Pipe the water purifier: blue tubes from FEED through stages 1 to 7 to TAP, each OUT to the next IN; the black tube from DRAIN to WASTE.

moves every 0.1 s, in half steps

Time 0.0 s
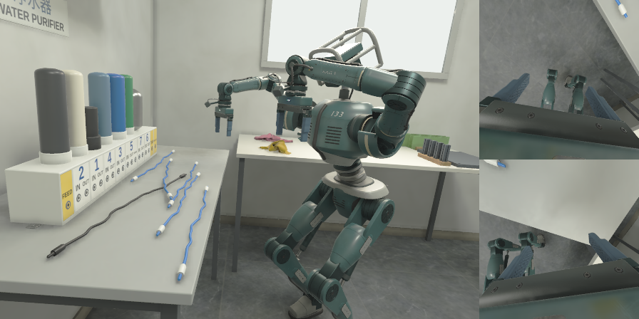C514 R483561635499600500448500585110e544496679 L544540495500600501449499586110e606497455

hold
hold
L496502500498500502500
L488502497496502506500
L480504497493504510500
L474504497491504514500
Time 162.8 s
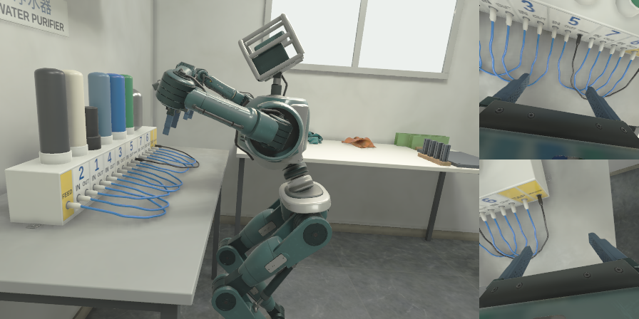C514 R439545635475596493502508600110e512525671 L439547536475597506502495600110e459507459

L500500500
hold
hold
hold
hold
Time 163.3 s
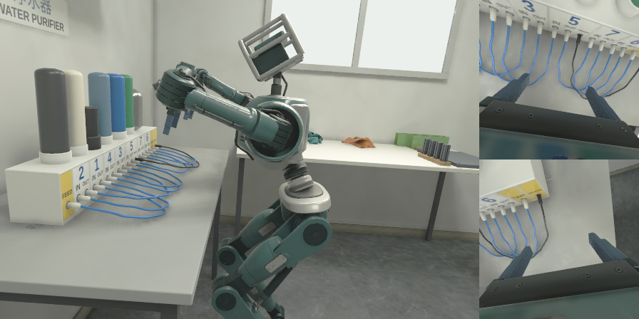C514 R439545635475597493502508600110e512525671 L439547536475597506502495600110e460507459

hold
hold
hold
hold
hold
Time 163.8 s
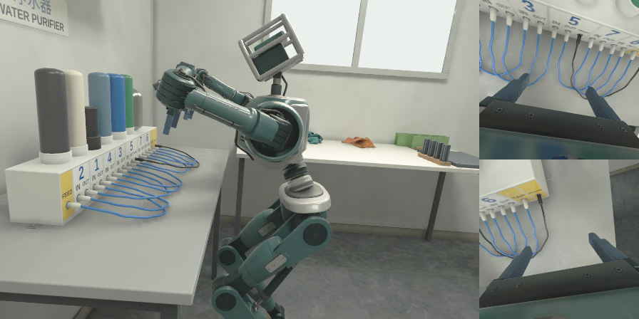C514 R439545635475597493502508600110e512525671 L439547536475597506502495600110e460507459

done
